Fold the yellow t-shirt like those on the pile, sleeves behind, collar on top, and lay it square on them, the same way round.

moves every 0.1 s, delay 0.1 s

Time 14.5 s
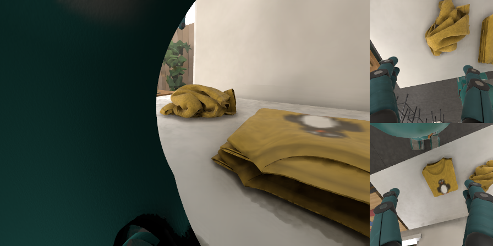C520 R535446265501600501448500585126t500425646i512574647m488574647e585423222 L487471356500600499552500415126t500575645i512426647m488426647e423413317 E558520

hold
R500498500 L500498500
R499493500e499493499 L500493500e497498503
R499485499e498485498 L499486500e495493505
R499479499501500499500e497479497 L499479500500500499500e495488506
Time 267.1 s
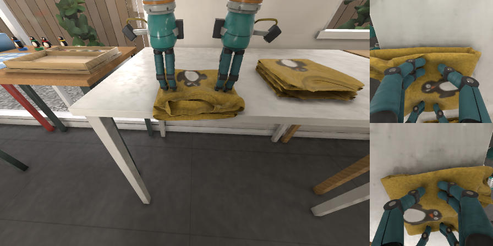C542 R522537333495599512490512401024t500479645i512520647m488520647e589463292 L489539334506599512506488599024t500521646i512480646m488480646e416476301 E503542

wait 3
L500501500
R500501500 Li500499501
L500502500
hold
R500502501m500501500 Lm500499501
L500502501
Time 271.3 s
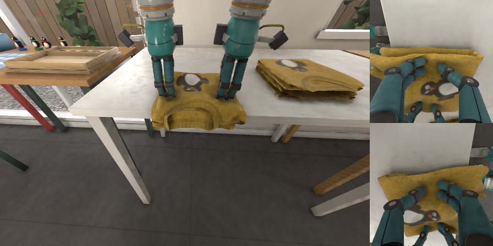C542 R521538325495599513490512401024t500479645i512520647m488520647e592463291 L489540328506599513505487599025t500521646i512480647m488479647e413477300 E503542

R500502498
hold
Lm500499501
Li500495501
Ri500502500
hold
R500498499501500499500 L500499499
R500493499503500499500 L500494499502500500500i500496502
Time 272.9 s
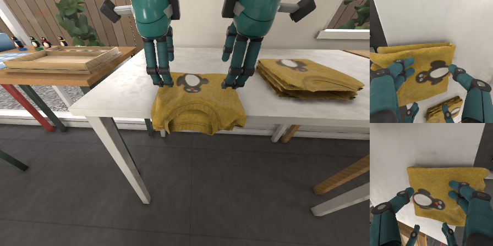C542 R523524326496590544500544410076t500453646i512546647m488546647e597456288 L488526329510590542511457589075t500547645i512454647m488455647e408471299 E503542

R503492505514495499500e506497496 L499492504514505500500
R503495505514495498500 L498495504514504500500m500499500
R502497504512495498500 L499497504512504499500
R502499503509496499500 L499499503509503499500
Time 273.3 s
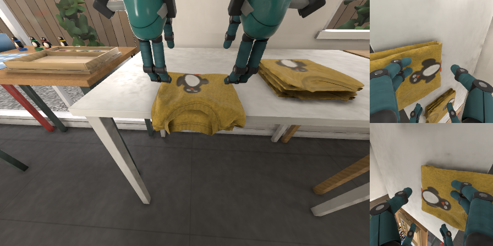C542 R524521329494580560508561421079t500452645i512547647m488547647e599456286 L488523331514580559516440578078t500549645i512453646m488453647e405472298 E503542

R502499502505498500500 L499500502505501500500
R501500501
hold
hold
hold
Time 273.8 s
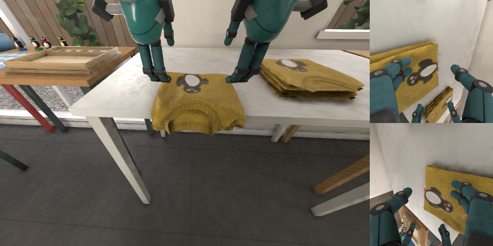C542 R524520329493577564509564424079t500452645i512547647m488547647e600457286 L488523331514577562517436575079t500549645i512453646m488453647e404472297 E503542

B495500500
B483499500
B468498500
B454498500
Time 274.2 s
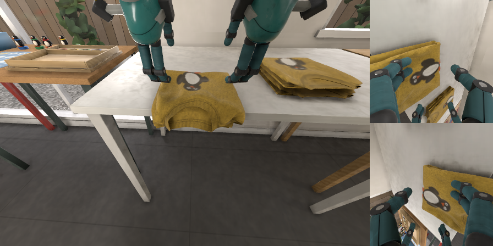C542 R524521329493577563509564423079t500452645i512547647m488547647e600457285 L488523331514578562517437576079t500549645i512453646m488453647e404472296 E503542

R500498496 B446498500
B442498500
B444497501
B450497501
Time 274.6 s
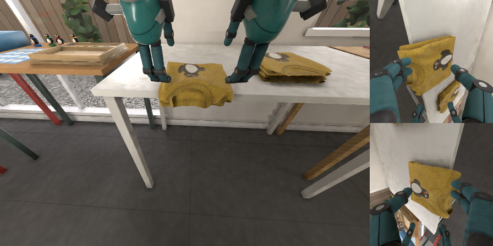C542 R524520329493577564509564424079t500452645i512547647m488547647e601457286 L488523331514577562517436575079t500549645i512453646m488453647e404472297 E503542

B461498500
B475499500
B490500500
hold
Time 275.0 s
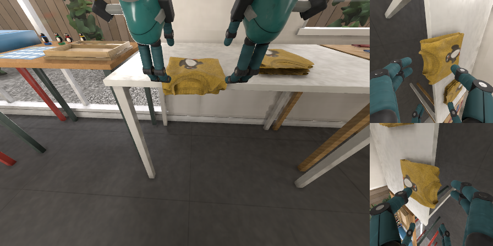C542 R524520329493577564509564424079t500452645i512547647m488547647e600457287 L488523331514577562517436575079t500549645i512453646m488453647e404472298 E503542

hold
hold
hold
hold
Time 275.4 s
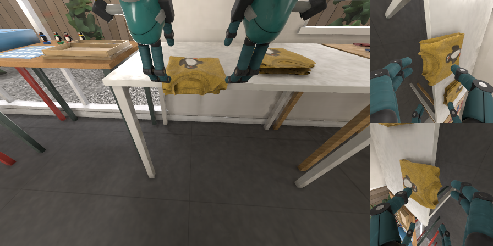C542 R524521329493577564509564424079t500452645i512547647m488547647e600457286 L488523331514577562517436575079t500549645i512453646m488453647e404472297 E503542

hold
hold
R499502502501499500500t500492500i500508500m500508500 L500501502501501500500t500508500i500492500m500491500
R498504504501497500500t500486500i500516500m500516500 L499503504501503500500t500513500i500484500m500484500
